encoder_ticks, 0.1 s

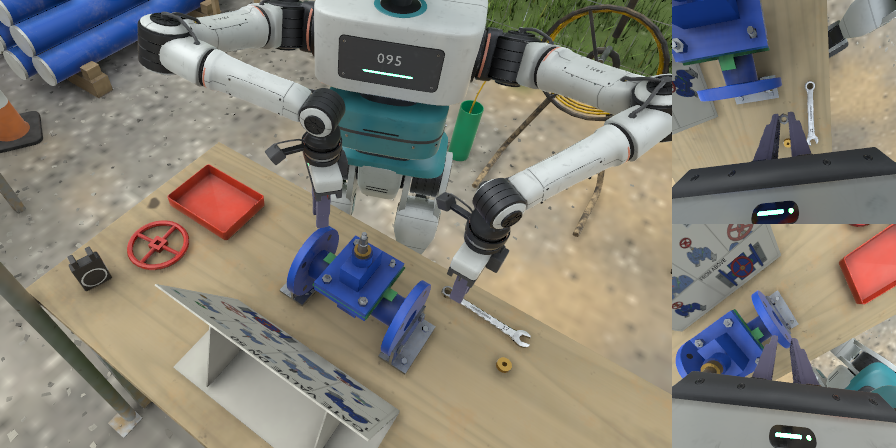R joints 108 27 -101 112 -76 82 145, 381 -75 206, 0 -1 -100, -89 -46 0, 24. L joints 113 44 -121 104 -76 73 121, 454 224 156, -1 0 -100, -92 38 1, 16. Torso joints 352. Base. Camera 991 87 962, -61 -13 -78, -24 97 3
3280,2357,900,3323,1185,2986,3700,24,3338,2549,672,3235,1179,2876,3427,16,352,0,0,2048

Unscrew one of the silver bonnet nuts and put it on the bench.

3276,2262,899,3278,1194,2962,3872,24,3274,2574,637,3194,1125,2816,3375,0,353,0,0,2048
